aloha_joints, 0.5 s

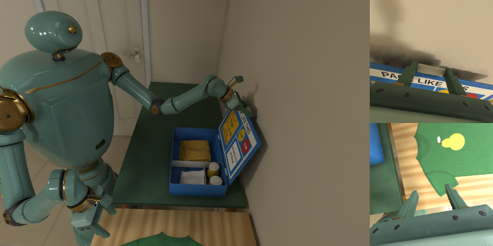R joints 20 21 1 127 145 158 106, 433 -271 965, 33 15 -93, 42 -91 0, 61. L joints 62 -4 12 73 132 85 163, 734 343 1130, 77 33 -54, 39 -92 0, 61. Torso joints 357. Base. Camera 746 -472 1597, -29 75 -59, 92 40 5
[1.090, -0.066, 0.208, 1.281, 2.296, 1.481, 2.852, 0.56, 0.356, 0.369, 0.009, 2.213, 2.528, 2.764, 1.852, 0.56, 0.357, 0.000, 0.000, 0.000]

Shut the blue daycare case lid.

[1.077, -0.073, 0.204, 1.316, 2.284, 1.507, 2.837, 0.53, 0.355, 0.369, 0.010, 2.214, 2.529, 2.765, 1.852, 0.56, 0.357, 0.000, 0.000, -0.001]
